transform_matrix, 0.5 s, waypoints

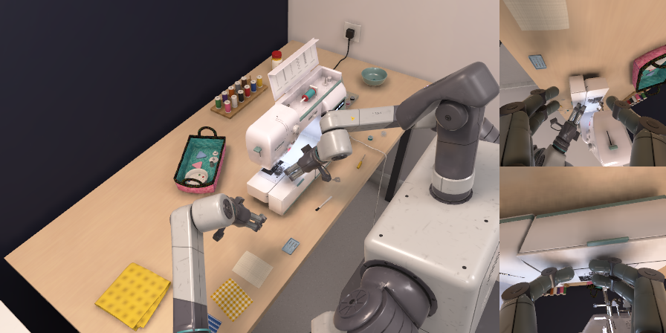R 539 -234 94, 62 -4 -79, 9 100 2, 20, tips 0 -20 130, 12 16 127, -12 19 130. L 517 41 171, 16 -64 -75, 98 0 21, 69, tips 0 43 146, 12 -43 146, -12 -42 146. Camera 19 583 1072, 47 -54 -70, -79 -61 -6
right matrix: -0.782 0.094 0.616 0.539 0.084 0.995 -0.045 -0.234 -0.618 0.017 -0.786 0.094; gripper: 0.020; thumb: 0.000 -0.020 0.130; index: 0.012 0.016 0.127; middle: -0.012 0.019 0.130
left matrix: 0.136 0.977 0.165 0.517 0.765 0.002 -0.644 0.041 -0.630 0.214 -0.747 0.171; gripper: 0.069; thumb: 0.000 0.043 0.146; index: 0.012 -0.043 0.146; middle: -0.012 -0.042 0.146

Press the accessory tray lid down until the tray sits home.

right matrix: -0.784 0.093 0.614 0.533 0.073 0.996 -0.057 -0.236 -0.616 0.000 -0.788 0.091; gripper: 0.027; index: 0.012 0.029 0.138
left matrix: 0.136 0.977 0.165 0.518 0.766 0.002 -0.643 0.040 -0.629 0.213 -0.748 0.171; gripper: 0.068; thumb: 0.000 0.044 0.146; index: 0.012 -0.042 0.146
